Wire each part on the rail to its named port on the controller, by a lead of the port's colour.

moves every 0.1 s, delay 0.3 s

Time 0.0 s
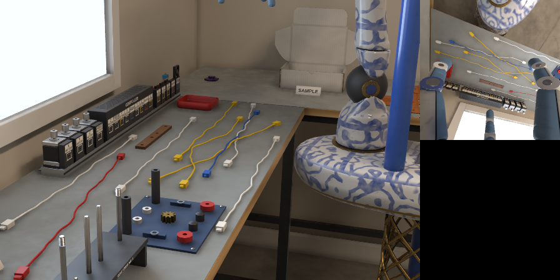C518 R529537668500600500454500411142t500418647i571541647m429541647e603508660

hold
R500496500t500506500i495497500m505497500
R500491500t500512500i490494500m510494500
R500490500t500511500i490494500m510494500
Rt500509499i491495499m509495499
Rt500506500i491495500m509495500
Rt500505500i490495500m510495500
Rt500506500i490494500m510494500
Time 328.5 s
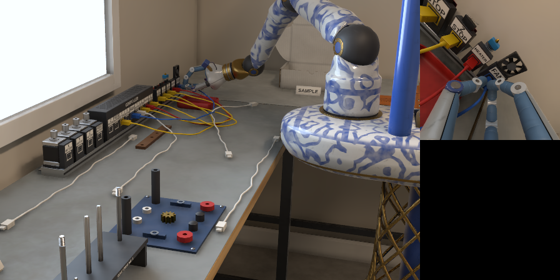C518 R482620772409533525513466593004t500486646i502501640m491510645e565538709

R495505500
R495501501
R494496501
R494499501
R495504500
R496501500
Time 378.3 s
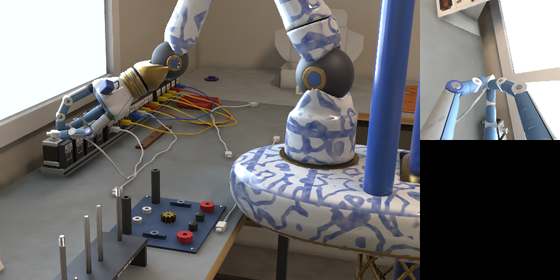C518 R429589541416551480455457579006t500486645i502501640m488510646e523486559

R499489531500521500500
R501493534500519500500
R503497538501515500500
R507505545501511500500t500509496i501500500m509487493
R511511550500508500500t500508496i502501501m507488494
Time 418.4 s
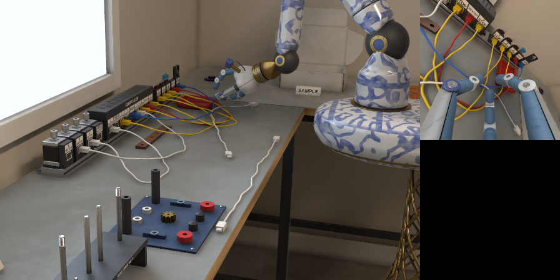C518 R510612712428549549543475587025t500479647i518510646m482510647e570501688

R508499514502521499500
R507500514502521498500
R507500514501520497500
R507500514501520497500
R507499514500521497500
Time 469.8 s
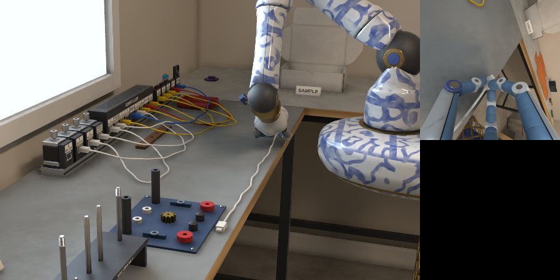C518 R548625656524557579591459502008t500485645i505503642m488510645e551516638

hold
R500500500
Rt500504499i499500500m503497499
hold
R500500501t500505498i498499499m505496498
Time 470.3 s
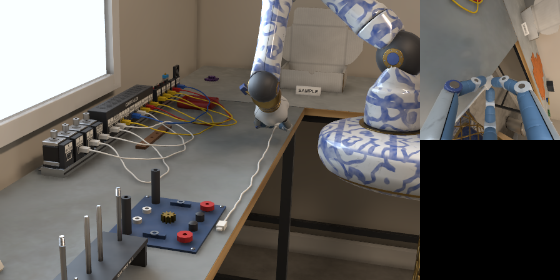C518 R548619656524557579591459502014t500484646i510506644m486509646e554511637

R499498507i498498499m506495497
R499495515501499500500t500505498i497498499m506494497
R498491528502497500500
R497488539503495499500
R496486547503495499500t500506497m506493496
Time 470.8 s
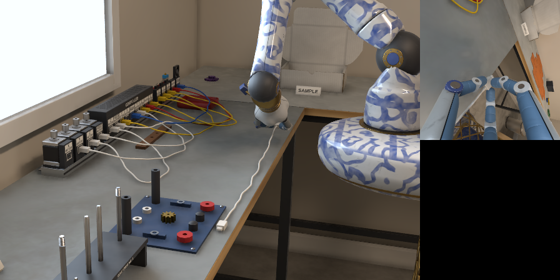C518 R548619658524557579591459502011t500485646i508505644m487509646e556510638

R494485549503494499500t500507497i497499499m508492496e521489513
R489484543503492500500t500508496i496498497m509491494e519490510
R483484535503489500500t500509496i495497497m511490494e516491505
R474484522502486500500t500511495i495497497m511489493
R467485513501483500500t500512494i495497497m512488492
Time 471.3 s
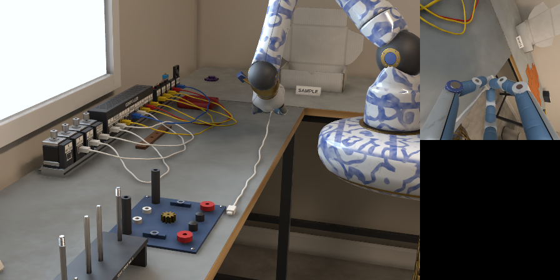C518 R546613678519553583590457507009t500485646i506503643m487509646e563505642

R461484506501481501500i497498498
R459485504500480501500m512487492
R459485502500480500500
R460487501500480500500
R460491496500480501500e506497502
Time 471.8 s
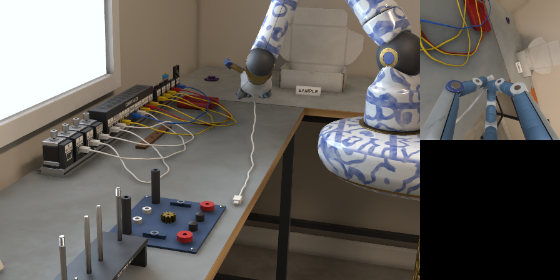C518 R532605689497551586585456528005t500486645i502501640m488510646e569500641

R460495492500480501500
R461500487500480500500
R462503483500479500500m511486491
R462504482499479501500
R463504482499480501500
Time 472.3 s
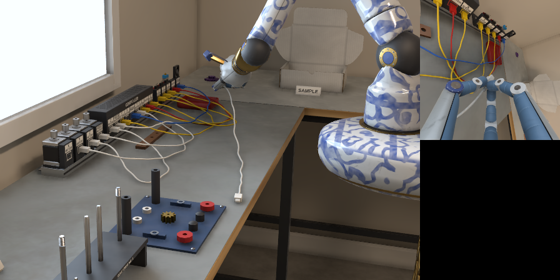C518 R508599688466550579569456558005t500486645i502501640m489510646e572498641

R462504482499480500500
R461505481500480500500
R462506481499481500500
R461510480498481500500m510485492
R460515479497483499500e488520514
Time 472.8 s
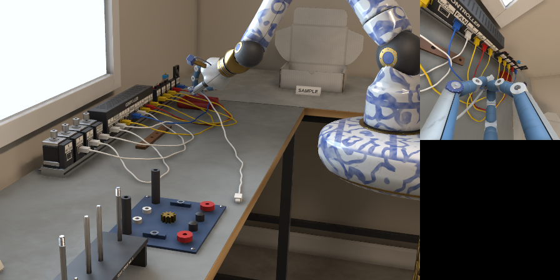C518 R490601680443551564547457577005t500486646i502501640m488510646e570501643

R461521478497485498500
R463523480496487498500
R467524484496488497500
R473523492496488496500
R480520498496489497500
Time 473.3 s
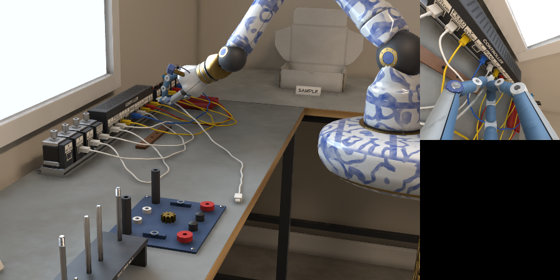C518 R469607670427554543522458588005t500486646i501501640m488509646e564509648

R487514501497492498500
R493509501498495498500
R497504500499497499500t500510495i501500500m508486493
R499502500t500508496i504502502m505487495
hold
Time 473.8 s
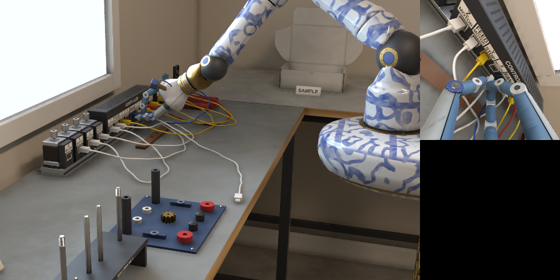C518 R456618667424560526503463593005t500486646i501501640m488509646e558520653

R500500500t500507497m504490496
Rt500505498i502502502m507495496
hold
Ri501501501
hold
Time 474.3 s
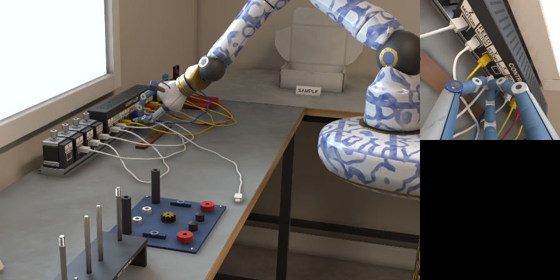C518 R455619666424560524500463593008t500485646i504502642m486508647e558521654

hold
R498499499500499502500
R496497498499499503500
R497498499499499502500
R498499499500499501500
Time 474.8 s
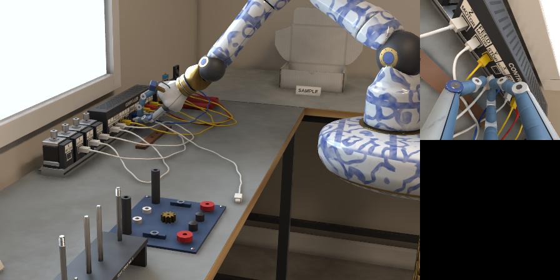C518 R455619666424560524500463593009t500485646i506504643m488510646e558522654

hold
hold
hold
R498501501500500501500
R495502502500500502500
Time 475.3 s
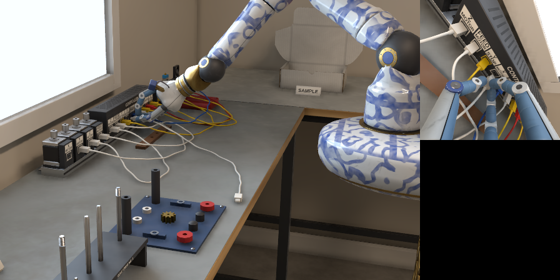C518 R454618666422558522499464593009t500485646i506504643m488510646e559523656

R494501502499500502500
R494500502498500501500
R495499501
R496499500
R497500500
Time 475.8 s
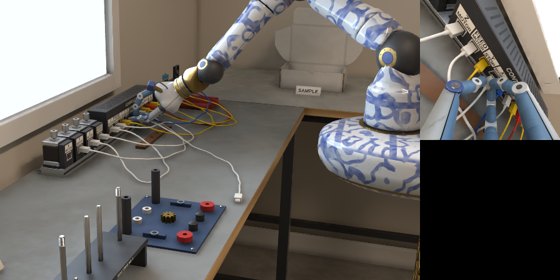C518 R452619667421557522500465594009t500485646i506504643m488510646e559525657

R498501502i499499499m507493496
R498502502497499501500t500507497i498498498m508492495
R498501501496499501500t500509496i496498497m510491494
R498500500502500500500t500510496i495497498m511490494
R497499499508500498500t500511495i495497498m512490493
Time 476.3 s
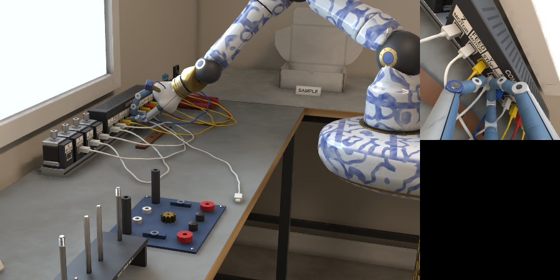C518 R451619667421557521500466594008t500485646i505503643m488510646e558526657

R497499500505500499500t500512494i495497497m514489491
R498500501498500501500t500512494m514488491
hold
hold
hold
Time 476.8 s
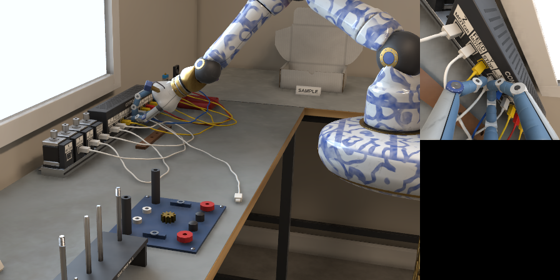C518 R450619667421557522500464593005t500486646i502501641m489510645e558526656

R498501501
hold
hold
R497502501496500501500
R497503502492500502500
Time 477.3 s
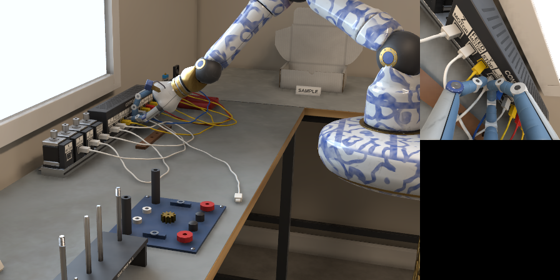C518 R450619667420557521500465594005t500486646i502501641m489510645e558526657

R497502502
R497500501500500500500
R497501499508500498500
R497503498512500497500
R497501499
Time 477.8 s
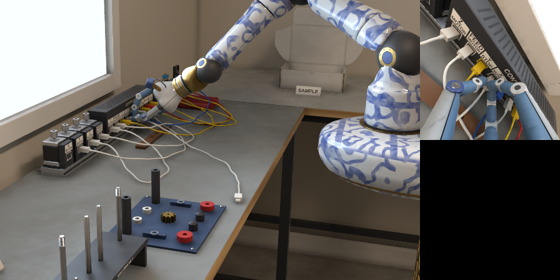C518 R450619667420557517500471596005t500486646i502501641m489510645e560528660

R497498501502500500500
R497500502497500501500
R498502501495500501500
R498502501496500501500
hold
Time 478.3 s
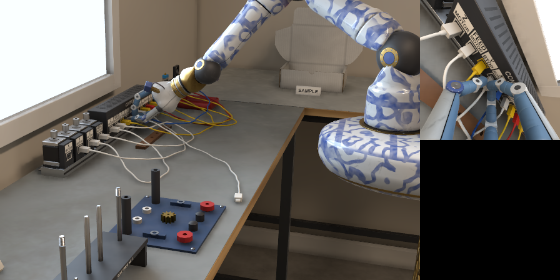C518 R450619667421557523499462592005t500486646i502501640m489510645e556525655

hold
hold
R496502502496500501500
R496502502493500502500
R496500502
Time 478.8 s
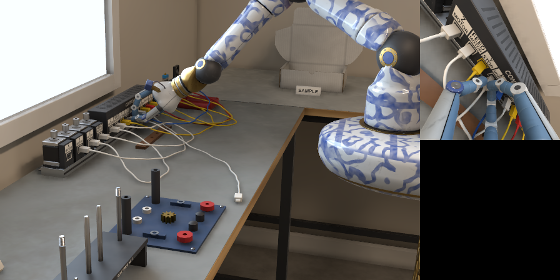C518 R450619667420557520500466594005t500486646i502501640m489510646e558526657

R496499501500500500500
R496501499507500498500
R496503498512500497500
R496502499
R496499500502500500500
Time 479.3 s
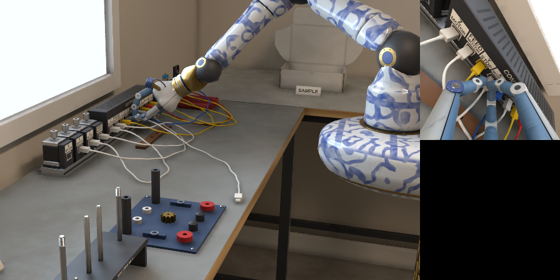C518 R450619667420557518500470595005t500486646i502501640m489510646e560528660

R497500501497500501500
R497501502495500501500
R497502502496500501500
hold
hold
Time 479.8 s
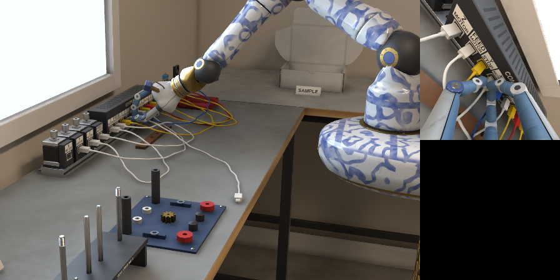C518 R450619667421557521500465594005t500486646i501501640m489510646e557526656

hold
R499501500
R503501499
R506500498
R508500498
R511501497t500508497i499500500m509490495
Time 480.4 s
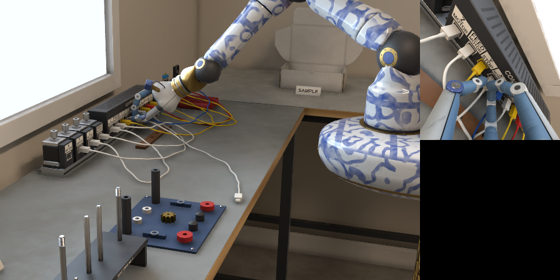C518 R450619667421557520500466594005t500486646i502501640m489510646e558526657

R513502496m508490495
R509501498
hold
R499500500
R499500500
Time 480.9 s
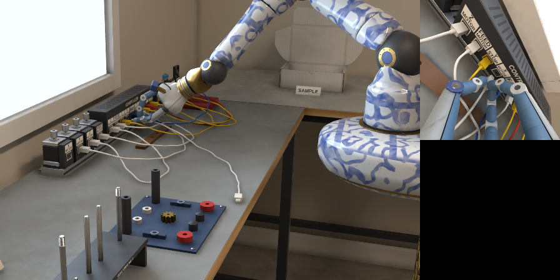C518 R455620666420557520500466594005t500486646i502501641m489511646e560525658

hold
hold
hold
R495498501501501501500
R490497502501502503500
R489498503501502502500
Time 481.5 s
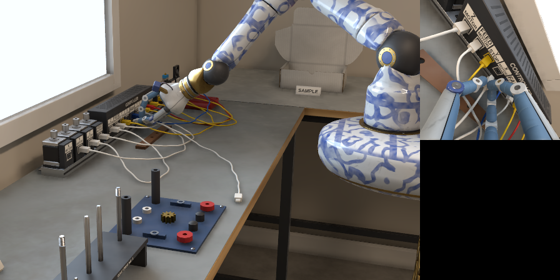C518 R455620666420557520500466594005t500486646i502501641m489511646e561524659

R492499503i498500499m508489494
R494499501
R496499499
R498500501
R498501503t500509496i498499499m509488494
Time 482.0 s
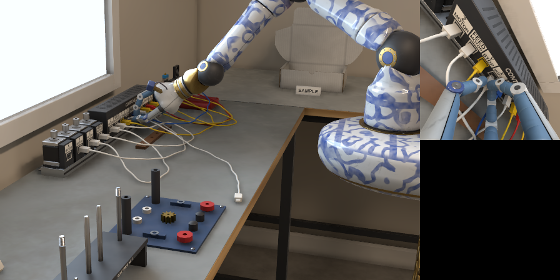C518 R451619667420555523502465594005t500486646i502501641m489510646e558526657

R498500502t500510495i497498498m511487493
R497499501t500512494i495498497m512487492
R496501501497500502500m513486491
R496503502494500502500
R496502502498500501500
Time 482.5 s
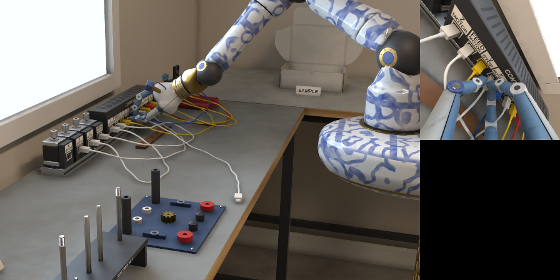C518 R451619667420555523502465594005t500486646i501501641m489510646e558526657

R496500500504500499500t500513494i496497498m516488491
R496499500505500499500
hold
hold
hold
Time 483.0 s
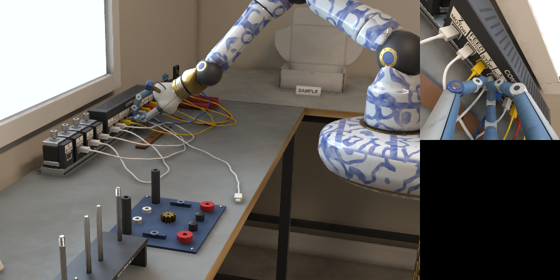C518 R450619667419555522503466594004t500486646i500501640m488510646e558527658

R496502501498500501500
R496502501495500501500
R496501501497500501500
R495499501501500500500
R495501499508500498500
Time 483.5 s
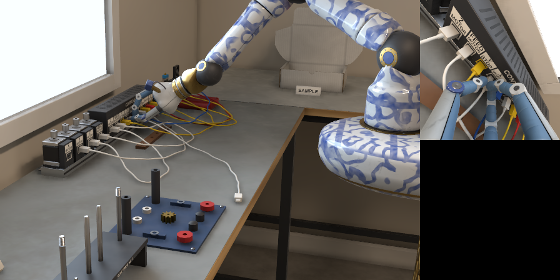C518 R450619667419555522503467594004t500486646i500501641m489510647e558527657

R495503498512500497500
R496502499
R496499501501500500500
R496500502497500501500
R496501502495500502500
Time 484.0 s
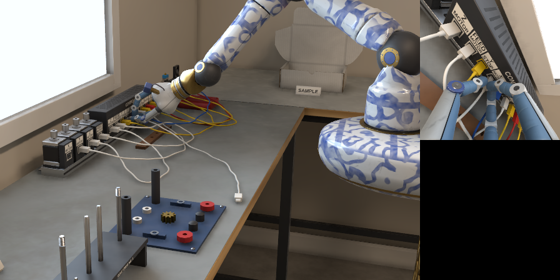C518 R450619667421555527502458591004t500487646i500501640m488510647e555525654

hold
hold
hold
R500501500
R503501499
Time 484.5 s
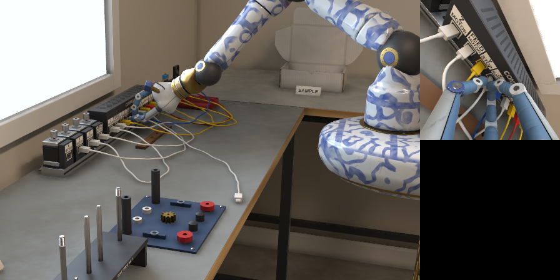C518 R450619667420555524503463593004t500486646i500501641m489510647e556526655

R506501498
R508501497
R511501496t500508496i500499499m510489493
R513502497m509489493
R509502498i499499499
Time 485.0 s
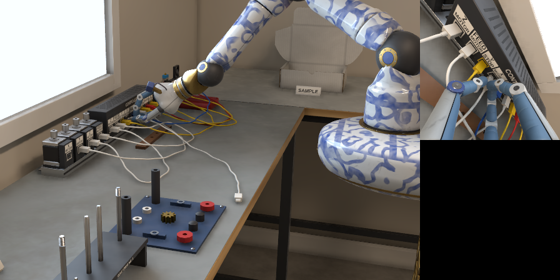C518 R452619666420555524503463593004t500486646i501501641m489511647e557525656

Rt500509496
R499500500
hold
hold
hold
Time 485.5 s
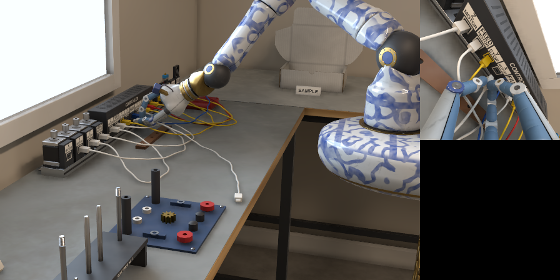C518 R456620665420555524503463593005t500486646i502501641m490511647e559524657

hold
R495498502499500502500
R490497504499501504500
R490498504499501503500i498500499m508488494
R492499503
R495499501
R496499500
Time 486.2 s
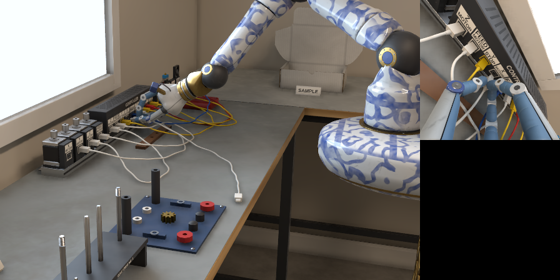C518 R453619666418552524505464593005t500486647i502501641m490510647e559526658

R498500501i500499500
R499501502t500506497i504501502m504491496
R498501502t500508496i502501501m505490495
R497500500t500509496i499500500m507489495
R497501500496500501500t500511495i497498498m511490493
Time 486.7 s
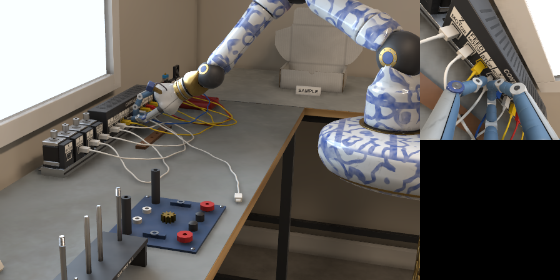C518 R451619667418552524505464593005t500486647i502501641m489510647e558527658

R497503501494500502500t500512494i495497497m513489492
R497502501498500501500t500513494i495497497m515488491
R497499500504500499500i494497496m515487490
R497499500505500499500
Rt500513494
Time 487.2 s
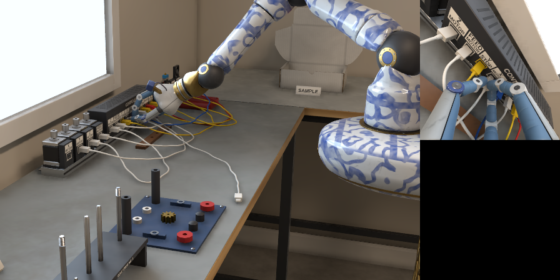C518 R450619667417552522506469595005t500486646i502501641m489510646e559529660

hold
hold
R498501500500500506500t500514493i493496495m516486489
R499502500500500512500m517486489
R500503501500500516500m517485489e513536529
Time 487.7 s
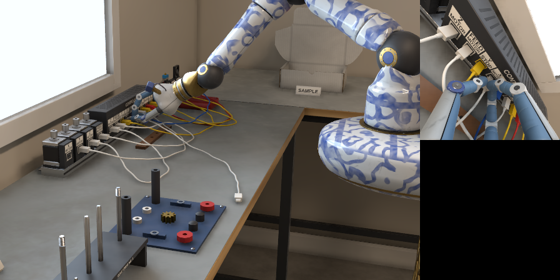C518 R450619667418552524505464593004t500487646i501501641m490511646e558528658

R499502501499500516500t500515492i492495494
R499503501494500512500
R498504502492500507500
R497500501
R496497500502499500500
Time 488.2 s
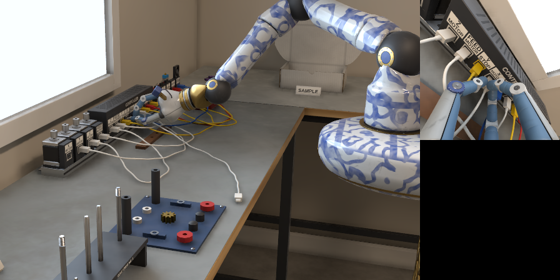C518 R451619667409534524513467594004t500487646i501501641m491511646e562539667

R495500500510499498500
R495503499514500497500
R495500500509500498500
R495497501501500500500
R495500502493500502500
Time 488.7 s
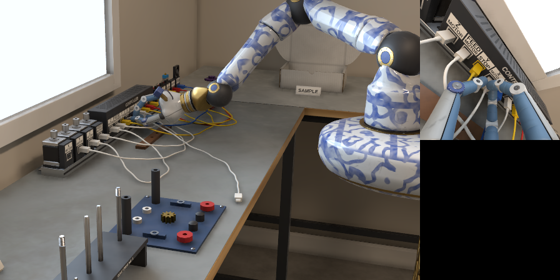C518 R451620667409533526512462592004t500487646i501501641m491511646e561541667

R496503503490500503500
R496502502495500502500
R495499501501500500500
hold
hold
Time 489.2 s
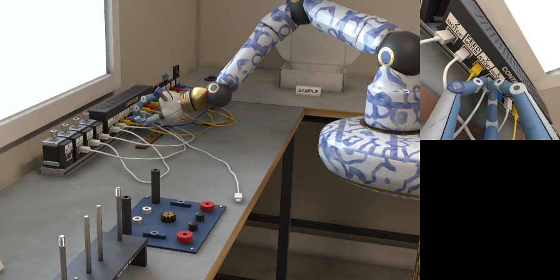C518 R451620667409533524513469594003t500487646i501501641m491511646e563542669

hold
R495502502495500502500
R495504502490500503500
R495501502
R494499501501499500500
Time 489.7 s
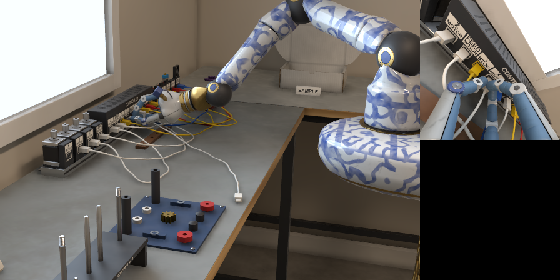C518 R450619667409533524513469594003t500487646i501501640m491511646e563542669

R494499500507499499500
R494501500510500498500
R494503500511500498500
R494503500510500498500
R494500500504500499500
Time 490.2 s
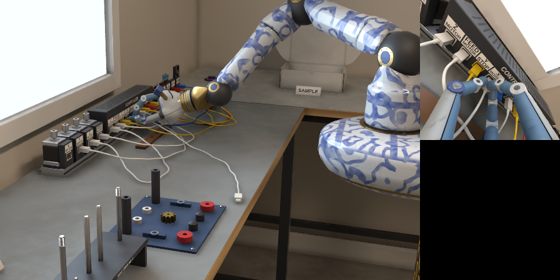C518 R450619667408533523513469594003t500487646i501501640m492511646e564542669

R494497501498500500500
R494498502494500502500
R495500502494500502500
R495501502496500502500
hold
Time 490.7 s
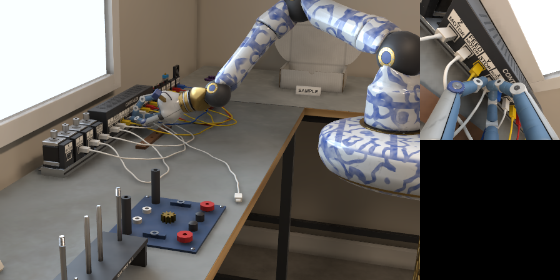C518 R450619667409533526512462592003t500487646i501501640m491511646e561540666

hold
R495504502493500502500
R494507503488500503500
R494503503
R494498502500499500500
